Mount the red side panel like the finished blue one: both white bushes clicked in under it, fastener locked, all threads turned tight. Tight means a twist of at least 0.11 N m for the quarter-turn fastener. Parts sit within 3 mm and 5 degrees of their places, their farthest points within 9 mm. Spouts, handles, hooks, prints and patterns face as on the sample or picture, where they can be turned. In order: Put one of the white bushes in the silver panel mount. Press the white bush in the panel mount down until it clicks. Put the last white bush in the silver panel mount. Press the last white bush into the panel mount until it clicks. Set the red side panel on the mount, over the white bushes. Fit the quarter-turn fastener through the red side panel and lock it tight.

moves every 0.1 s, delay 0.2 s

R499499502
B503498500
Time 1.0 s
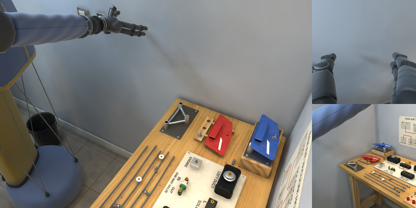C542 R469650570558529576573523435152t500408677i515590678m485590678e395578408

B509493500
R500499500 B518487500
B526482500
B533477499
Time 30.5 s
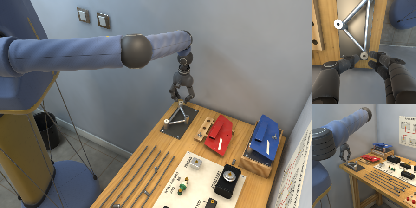C542 R536747538500600500413500549024t500476677i515523678m485523678e480620454

R499500501t500505500i500494500m500494500
R499500501t500505500i500495500m500494500
Rt500505500i500494500m500494500
R499500501t500505500i500494500m500494500
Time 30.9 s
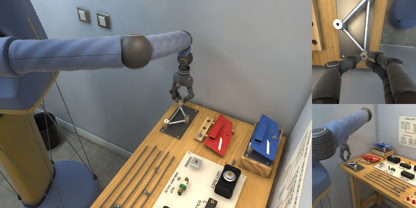C542 R536747538500600500413500549011t500482677i515516678m485515678e480620454

R499501501t500505500i500494500m500494500
R499504501t500505500i500495499
R499506501t500501500i500498499m500498499
R499509501t500508496i500491496m500492496e501507503
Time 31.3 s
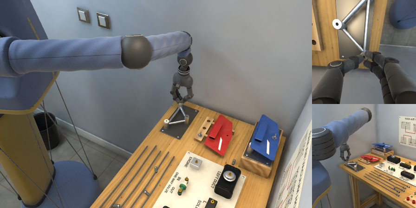C542 R536748538499600500413499549000t500488677i515510679m485509679e481621454

R499512501t500520489i500481491m500482491e501508503
R499514501t500531481i500472485m500473485e501510503
R499515501e501511502
Rt500531481m500472485
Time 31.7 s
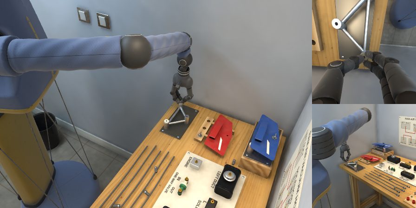C542 R536749538500600500413500549000t500489676i515511679m485509679e481621455

hold
hold
R499509501t500527484i500476487m500476487
R499503500t500508494i500493494m500494494
R503490495t500486500i500513499m500515499
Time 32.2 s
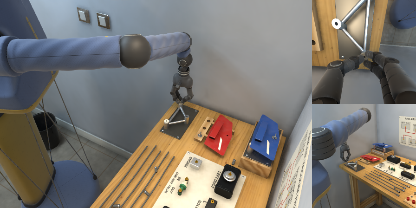C542 R536749538500600500413500549000t500489675i515511679m485509679e481621455

R509478488t500477502i500520500m500520500
R519473476t500476503i500520500m500521500
R525482467t500487501i500511500m500512500
R531492463t500496500i500503500m500504500
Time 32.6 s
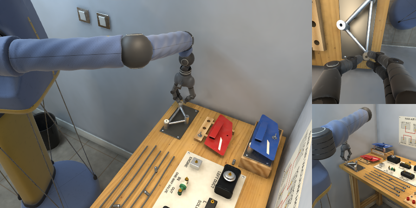C542 R539745536499600500413500549019t500479675i515521678m485521678e480619453

R532498463e500502495
R533500463e500503497
R533499463e500504498
R532498463
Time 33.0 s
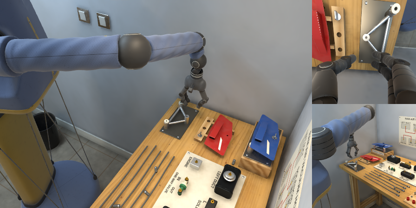C542 R551741520499600500413499549043t500466676i515532678m485532678e480616447

R531498463
R529500465
R527501468
R522503475499501499500
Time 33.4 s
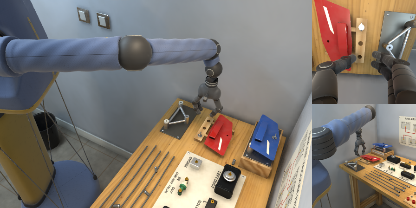C542 R566741503499600501413499549043t500466676i515532678m485532678e480617446

R516504482
R508505489
R503504494
R500502499
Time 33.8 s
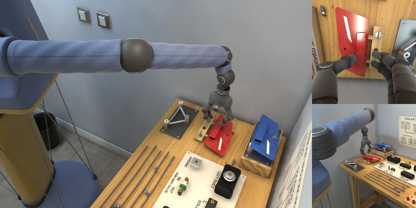C542 R576742492499600501413499550043t500466676i515532678m485532678e480621449

R500500500
hold
hold
hold
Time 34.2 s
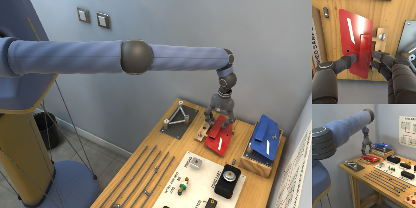C542 R578744490499600500414499550042t500466676i515532678m485532678e480623449

R498502500
R498506499500501500500
R499510499
R499511499500501499500
R498512500
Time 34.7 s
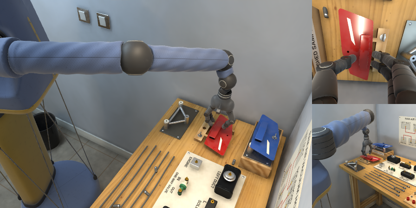C542 R578746489499600500414499551042t500466676i515532678m485532678e481624449

R498511500
R498509501
R499507501
R499504501
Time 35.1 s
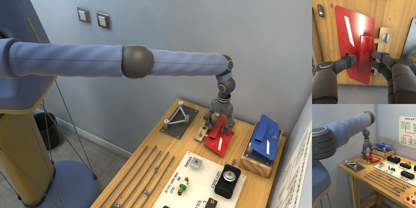C542 R578751489500600500414500551042t500466676i515532678m485532678e481628449

R498502501
hold
hold
hold
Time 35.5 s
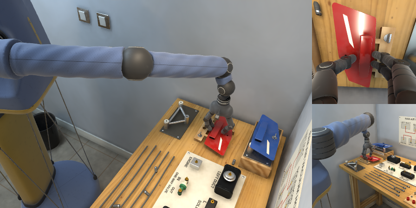C542 R578754489500600500414500552042t500466676i515532678m485532678e481630450

hold
Rt500503500i500496500m500496500
Rt500511500i500488500m500488500
Rt500511500m500488500
Rt500500501i500501500m500500499
Rt500506497i500497498m500496498
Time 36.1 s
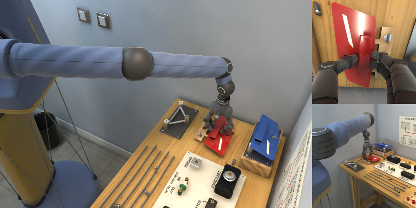C542 R578754489500600500414500551030t500473676i515525678m485525678e481630450

Rt500520491i500486494m500486494
Rt500531484i500476490m500476490
Rt500529486
R498497501t500531486i500474490m500474490
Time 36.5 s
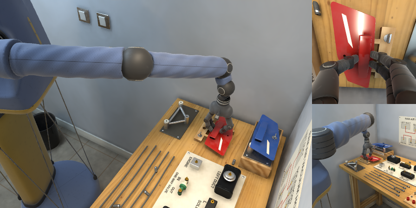C542 R578754489500600500414500551026t500475675i515524677m485524677e481630450

R498492501t500530486
R498485501
R498474501
R495465503
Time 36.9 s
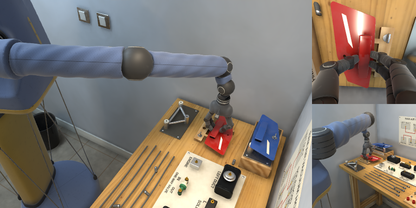C542 R578752489500600500414500551025t500476675i515524677m485524677e481629449

R482464510e498475492
R470469517e497474486
R460481523e496482482
R455493527e497492485
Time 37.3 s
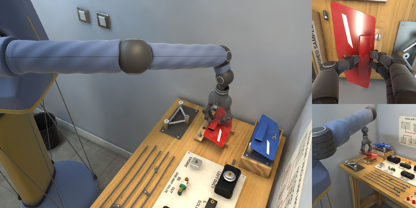C542 R573739492501600500414500551025t500476675i515524677m485524677e480619444

R454498528
R454499529
R454500528
R455500528501499502500
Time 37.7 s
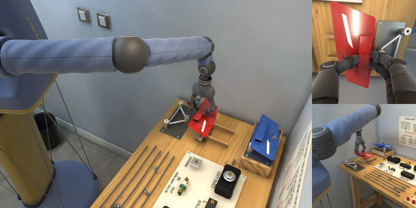C542 R555736503501600500414501551025t500476675i515524677m485524677e478611435

R459501525e500501499
R465503521
R474506516
R481509512
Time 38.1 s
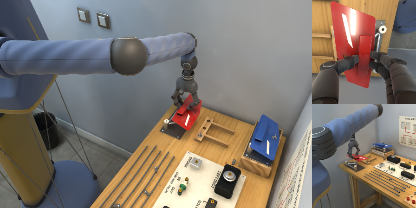C542 R537736514500600500414500551025t500476675i515524677m485524677e477610431

R489507507
R494504504
R497501502
R498500502
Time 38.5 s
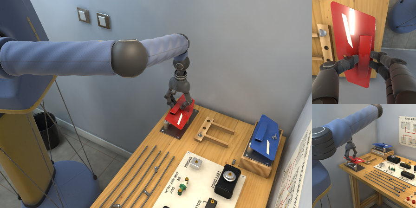C542 R530740518500600501414499551025t500476675i515524677m485524677e477613432

R499499501
R499499501
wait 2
R499499501
R499501501
R499503501
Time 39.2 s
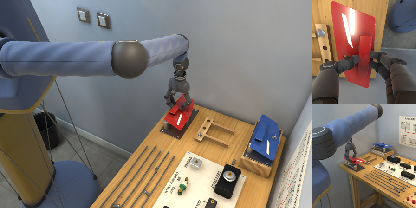C542 R529741518499600501414499551025t500476675i515524677m485524677e477613432

R498504501
R498504500500499500500
R498504500
R498504500
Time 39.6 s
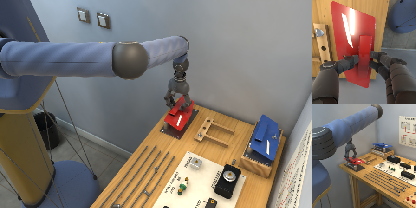C542 R529743518499600501414499551025t500476675i515524677m485524677e478614432

R498504501
R499504501
R499504501
R499504501
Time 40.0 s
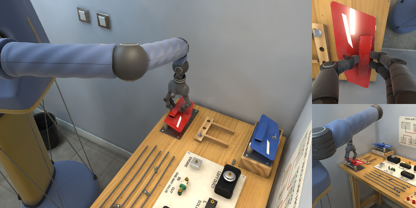C542 R529745518499600501413499550025t500476675i515524677m485524677e478616432

R499504501
R499503501
R499502501
R499503501
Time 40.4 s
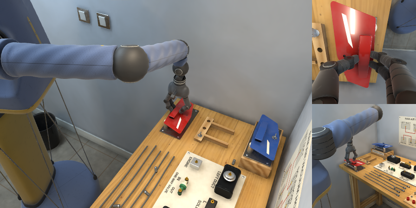C542 R529747518499600501413499550025t500476675i515524677m485524677e478618432

hold
hold
R499503501500500501500t500520492i500483494m500483494
R499502501t500505499i500496499m500496499
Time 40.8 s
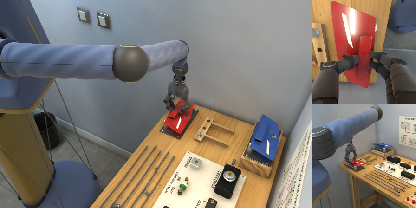C542 R529747518499600501413499550025t500476675i515524677m485524677e478618432

Rt500499500i500501500m500501500
R498501501t500497500i500502500m500502500
R498497501t500497500i500502500m500502500
R500491500
R505480495t500499500
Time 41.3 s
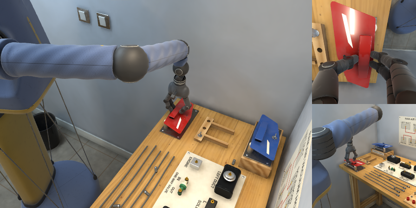C542 R529747518499600501414499550030t500473675i515526677m485526677e478618432

R511474486e497484494
R520481474m500501500e496487489
R528492465500499499500t500498501i500501500m500502500
R533498460t500497501i500502500
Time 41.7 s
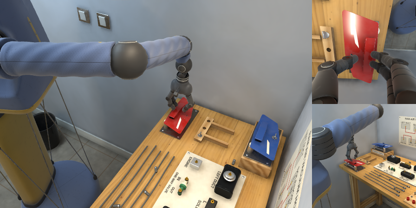C542 R533740513499600501414498550033t500472675i515528677m485527677e477613430

R532500460i500502501m500502501
R532503461t500498501i500502501
R530506464499500499500
R522513473
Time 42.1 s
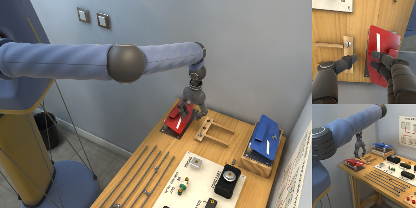C542 R547739495499600501413498549038t500469676i515530678m485530678e476612424

R513519484
R506517493
R501510498
R499504500
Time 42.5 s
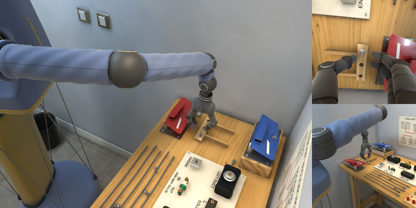C542 R556746485499600501413499549039t500468676i515530678m485530678e476617423

hold
R499499501
hold
hold
R499501501t500508500i500491500m500491500e502502507
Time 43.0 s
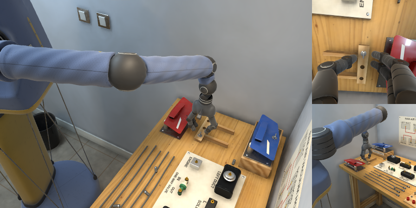C542 R556748484500600500413499549039t500468676i515530678m485530678e476619423

R499503501500501500500t500512500i500488500m500488500
R499504502500502500500t500512500i500488500m500488500
R499505502t500504499i500496499m500496499
R499505502500501499500t500514495i500488496m500488496
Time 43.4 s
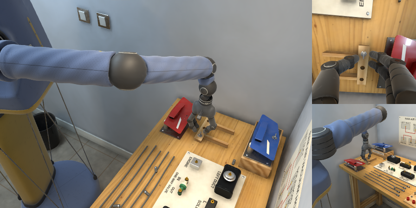C542 R556750484499600500414499550022t500477677i515522678m485522678e476619424

R498506502500502499500t500504499i500496499m500496499
R498507502t500512496i500490497m500490497
R499507501t500495503i500504502m500504502
R499506501i500504502m500504502
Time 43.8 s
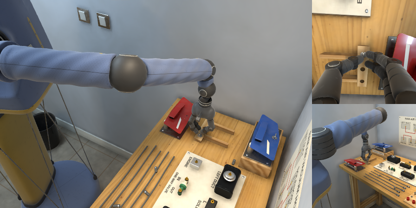C542 R556753485500600500415500552003t500487674i515513676m485513676e476621424

R499505501t500491503
R499503501t500496501
R499501501
Rt500498501
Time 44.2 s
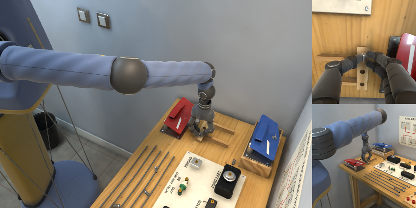C542 R556756485500600500415500553009t500484676i515516678m485515678e477623424

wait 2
R500501501t500503501i500495500m500495500
R500502500
Rt500503501i500495500m500495500
Rt500498501i500495500m500495500
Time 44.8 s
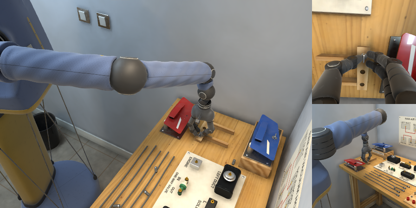C542 R556756484500600500415500553007t500485676i515515678m485515678e477624424

Rt500501500i500498499m500497499
Rt500507497i500494497m500494497
R499498501t500513494i500490495m500490495
R499494501t500514493i500489495m500489495
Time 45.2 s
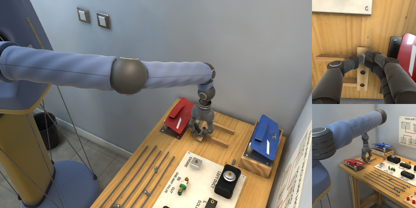C542 R556757484500600500415500553001t500488676i515511678m485511678e477624424

R499489501t500511495i500491496m500491496
R499484501500498500500t500508497i500493497m500492497
R499480501499489501500
R499478501499480501500
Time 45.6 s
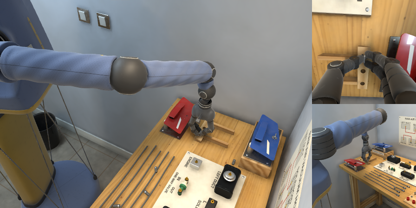C542 R556754484500600501415500552000t500489675i515511678m485510678e476623424

R499478502499476501500t500510496i500492497
R498478503499474501500t500511495i500491497m500491496
R496479505499474501500t500513494i500490496m500489495e500478513
R495480507500475501500i500489495
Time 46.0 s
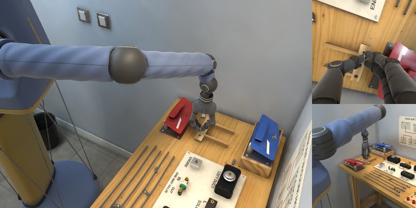C542 R556745484499600499403499525000t500489676i515511678m485511678e476615425

R493483512500475502500
R490488515499474502500
R489492518499474501500
R488496518499475501500e502502510
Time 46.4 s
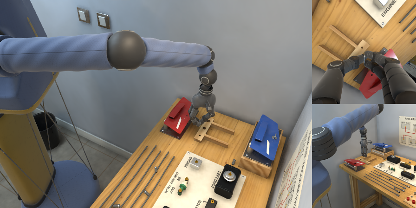C542 R554738488497600498401497486000t500489675i515510678m485510678e476605430

R488497519500475501500
R488500518500475501500
R489500519499475501500
R488501519499475501500e503502516
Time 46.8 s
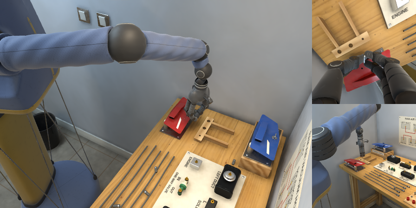C542 R549737496497600497414495449000t500489675i515510678m485510678e476602434

R488500520500474501500e503507510
R489500517500475501500e502503511
R489500515500478501500
R490500515500481501500
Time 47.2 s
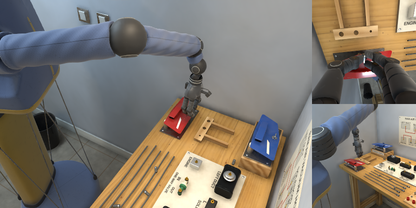C542 R545737503497600495440494420000t500489675i515510678m485510678e476600440

R492499513500485500500t500511495i500491497m500491496
R495499509500488500500t500509496i500493497m500492497
R496499505500492500500
R497499504500496500500
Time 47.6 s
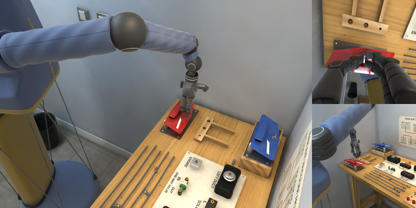C542 R541738509498600494463493407000t500489675i515511678m485510678e476597445

hold
R499499502500499500500
hold
R498499501
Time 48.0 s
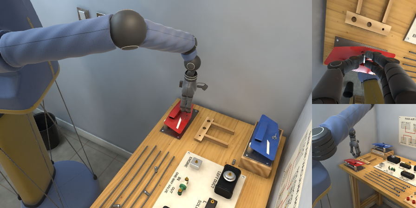C542 R541738510498600494469493405000t500489675i515511678m485511678e476597446

hold
hold
hold
R500500502
R500502502499501500500
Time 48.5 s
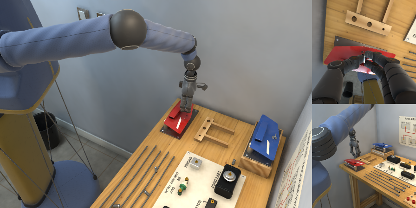C542 R541738510498600494470493405000t500489675i515511678m485511678e476596446

R500504502499502500500
R500504503499502500500
R500504502499502500500
R500504502499503500500
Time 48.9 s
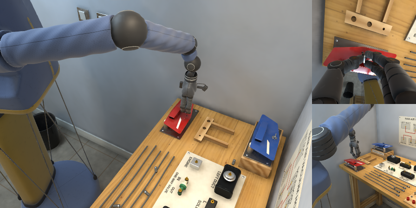C542 R541740510498600493468493406000t500489675i515511678m485511678e477598447

R500504502
R500504502500501500500e503513501
R499504501e503515498
R498505501e503516497
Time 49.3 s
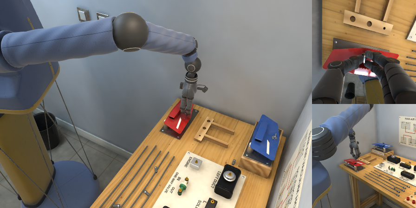C542 R541742511497600492465492407000t500489675i515511678m485511678e477600449

R499504501e503515499
R499504501
R499504501
R499503502
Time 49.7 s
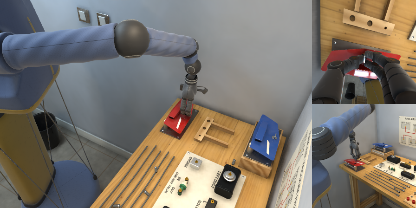C542 R541744511497600492465492407000t500489675i515511678m485511678e478605447

R499503502
R499502501
R499501501
Rt500510496i500492497m500491496
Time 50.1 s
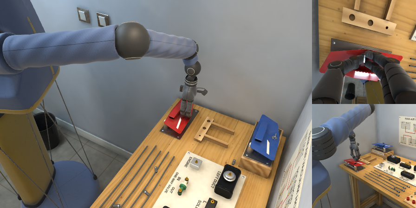C542 R542746511497600492465492407000t500490675i515511678m485511678e479607447

Rt500511495i500490496m500490495
Rt500513494i500489496m500488495
hold
R498500501500502500500t500518491i500485493m500484493
R499500501500509500500t500528484i500477488m500476488
R499500501501518500500t500530482i500475487m500474487
R499499501501528499500
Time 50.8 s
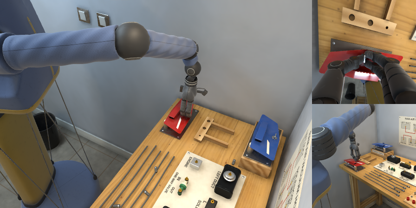C542 R542746511497600492464492407000t500490675i515510678m485511678e479607447

R499499500501535499500
R499499500501539499500
R499499500501541499500
R499499500501542499500
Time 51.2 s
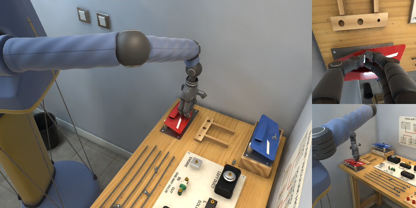C542 R542747511495600495432493427000t500490675i515510678m485510677e479612442

R499498500501542498500e499517485
R498498500501540498500
R498498500500538498500
R498498500500536499500e499505494
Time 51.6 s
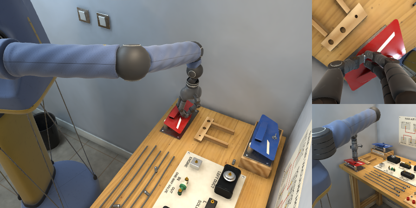C542 R542747511495600499402495481000t500490675i515510678m485510677e479620436

R498498500500532499500e500499498
R498498500500526499500
R498498500500522499500
R498498500500517499500
